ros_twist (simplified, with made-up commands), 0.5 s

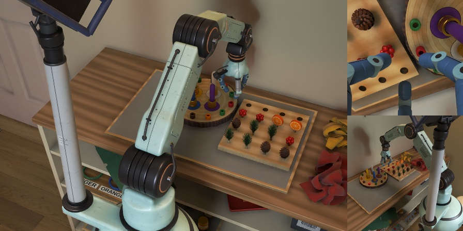R 574 -18 149, 1 1 -100, 83 56 1, 39, tips 0 -28 147, 24 14 147, -24 14 147. Base. Camera -690 -456 1258, 64 35 -68, 45 -89 -4

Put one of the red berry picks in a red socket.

twist: {linear: {x: -0.001, y: -0.067, z: -0.150}, angular: {x: -0.01, y: 0.00, z: -0.08}}
gripper: {position: 0.040}
thumb: {thumb_x: 0.000, thumb_y: 0.000, thumb_z: 0.000}
index: {index_x: 0.000, index_y: 0.000, index_z: 0.000}
middle: {middle_x: 0.000, middle_y: 0.000, middle_z: 0.000}
cmd_vel: {linear: {x: 0.000, y: 0.000}, angular: {z: 0.000}}
